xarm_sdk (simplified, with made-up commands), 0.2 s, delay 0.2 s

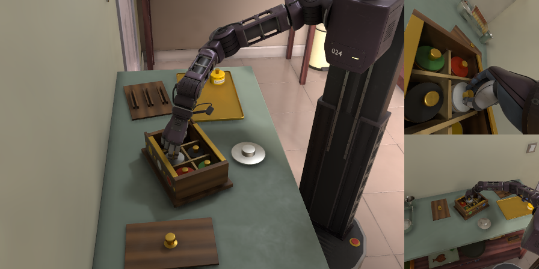R 637 -270 80, 10 -17 -98, 89 45 1, 14, tips 13 26 104, 20 53 105, 5 53 106, -8 34 52, -18 34 47. Base. Camera 1314 406 914, -60 -50 -62, -65 76 1
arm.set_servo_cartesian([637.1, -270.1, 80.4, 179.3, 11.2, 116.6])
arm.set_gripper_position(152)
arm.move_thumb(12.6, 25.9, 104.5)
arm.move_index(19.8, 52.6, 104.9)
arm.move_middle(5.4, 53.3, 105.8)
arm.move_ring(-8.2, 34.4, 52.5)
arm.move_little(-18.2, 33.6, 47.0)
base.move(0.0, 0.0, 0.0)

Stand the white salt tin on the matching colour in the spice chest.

arm.set_servo_cartesian([636.2, -270.4, 73.5, 179.2, 11.3, 116.6])
arm.set_gripper_position(2)
arm.move_thumb(12.7, 33.8, 102.3)
arm.move_index(19.8, 49.6, 104.4)
arm.move_middle(5.4, 48.3, 103.8)
arm.move_ring(-8.2, 35.4, 49.4)
arm.move_little(-17.2, 33.6, 46.0)
